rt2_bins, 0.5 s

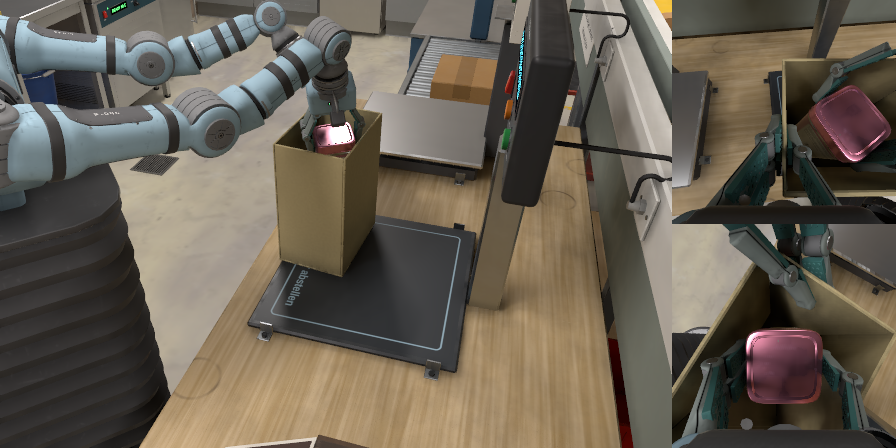R 596 -66 246, 20 25 -95, 93 -35 11, 80. L 644 -2 256, 40 -51 -76, -78 -62 1, 3. Camera 113 -927 775, 40 70 -60, 87 -49 1

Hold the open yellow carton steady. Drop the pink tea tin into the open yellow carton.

0 128 126 68 121 128 128 105 128 128 128 128 128 128 255
